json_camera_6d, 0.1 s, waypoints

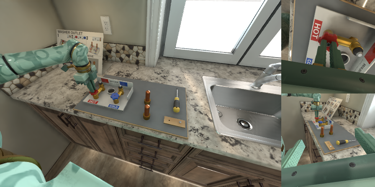R 376 105 189, -77 -39 51, 59 -74 33, 110. L -263 -25 576, 1 72 69, 20 -68 71, 9. Base. Camera 472, 0 -72 -69
{"right": {"position": [0.376, 0.105, 0.189], "rotation": [-0.248, -0.550, -0.798, 0.590, -0.739, 0.326], "gripper": 0.110}, "left": {"position": [-0.263, -0.025, 0.576], "rotation": [-0.980, -0.134, 0.147, 0.199, -0.680, 0.706], "gripper": 0.009}, "base": [0.000, 0.000, 0.000]}

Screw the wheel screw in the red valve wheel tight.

{"right": {"position": [0.376, 0.105, 0.189], "rotation": [-0.248, -0.550, -0.798, 0.590, -0.739, 0.326], "gripper": 0.110}, "left": {"position": [-0.264, -0.025, 0.577], "rotation": [-0.783, -0.432, 0.447, 0.622, -0.541, 0.566], "gripper": 0.000}, "base": [0.000, 0.000, -0.001]}
